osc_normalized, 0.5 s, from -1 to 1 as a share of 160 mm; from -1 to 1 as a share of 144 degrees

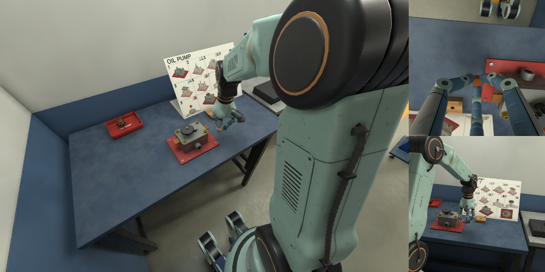R 389 -146 80, 1 0 -100, 43 90 0, 13, tips 0 -14 147, 12 7 147, -14 8 147. Camera 47 168 554, 55 -36 -76, -55 -84 0

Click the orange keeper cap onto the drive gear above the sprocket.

[0.185, 0.504, 0.401, 0.004, 0.000, -0.001, 0.99, 0.000, 0.000, 0.000, 0.000, 0.000, 0.000, 0.000, 0.000, 0.000]
